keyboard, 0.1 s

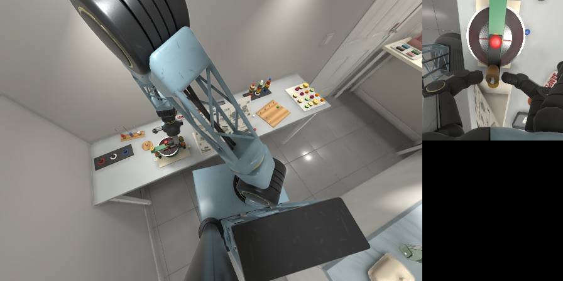R -227 791 416, -6 100 -7, -41 4 91, 34, tips 0 -30 158, 30 123 157, 0 27 160, -30 123 158. Base. Camera 982, 0 89 45, 100 0 0

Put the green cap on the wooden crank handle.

> d1 r8 x2
